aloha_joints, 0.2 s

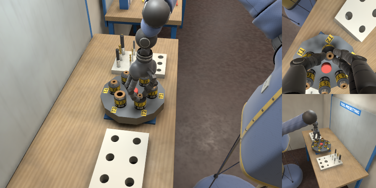R joints 122 24 -113 126 -63 15 145, 598 -14 142, 6 6 -100, 70 71 9, 18, tips 0 -20 174, 15 22 178, -15 21 178. Torso joints 615. Base. Camera 360 629 805, 25 -67 -70, -94 -34 0
[2.137, 0.423, -1.973, 2.196, -1.099, 0.254, 2.533, 0.12, 0.000, -0.020, 0.174, 0.015, 0.022, 0.178, -0.015, 0.021, 0.178, 0.615, 0.000, 0.000, 0.000]

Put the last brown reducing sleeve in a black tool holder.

[2.140, 0.427, -1.971, 2.198, -1.100, 0.257, 2.531, 0.18, 0.000, -0.027, 0.177, 0.015, 0.022, 0.178, -0.015, 0.021, 0.178, 0.614, 0.000, 0.000, 0.000]
